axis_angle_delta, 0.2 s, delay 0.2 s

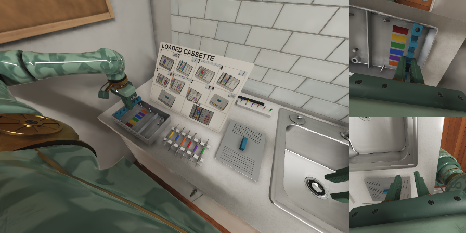R 364 -230 169, 0 0 -100, -99 -17 0, 30. L 335 441 70, -1 0 -100, 0 100 0, 11. Base. Head 34 50. Camera 129 43 463, 53 36 -77, 55 -83 0

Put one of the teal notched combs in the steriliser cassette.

right position: 0.0 0.0 0.0
left position: 0.0 0.0 -1.0; rotation: 0.69 -0.70 0.18 0.1; gripper: 0.0
